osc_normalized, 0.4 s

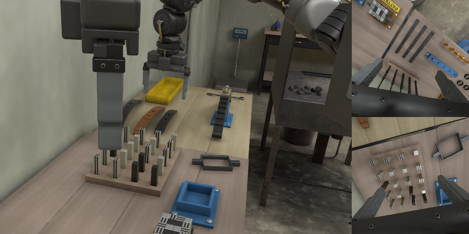R 464 -470 233, 1 0 -100, -92 38 0, 110. L 614 156 406, 0 0 -100, 0 100 0, 110. Base. Camera 608 494 537, -17 -91 -36, -98 16 8

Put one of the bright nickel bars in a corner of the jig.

[0.020, 0.147, -0.152, 0.000, 0.000, 0.000, -0.28, 0.000, 0.000, 0.000, 0.000, 0.000, 0.000, -1.00, 0.000, 0.000, 0.000]
